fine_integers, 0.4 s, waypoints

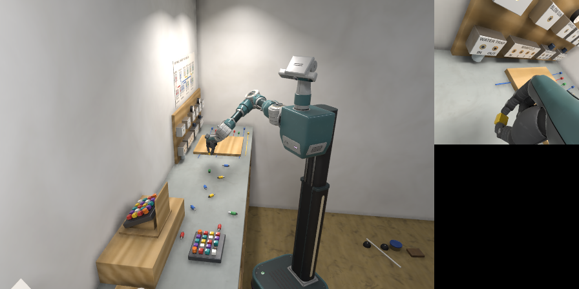R 313 -513 104, 4 -12 -99, 15 -98 12, 6, tips 15 32 124, 15 60 126, 7 44 66, -10 42 59, -21 41 54. Base. Camera 956 1060 866, -37 -84 -39, -91 40 0
31316,-51284,10369,30092,2332,416,552,1540,3159,12398,1545,6023,12581,666,4399,6642,-978,4163,5907,-2132,4063,5357,0,0,0

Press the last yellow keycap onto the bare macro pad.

38046,-37285,10295,29482,4919,659,0,1575,3693,12298,1669,5360,12357,657,4398,6630,-995,4150,5914,-2090,4061,5354,12,-8,-3
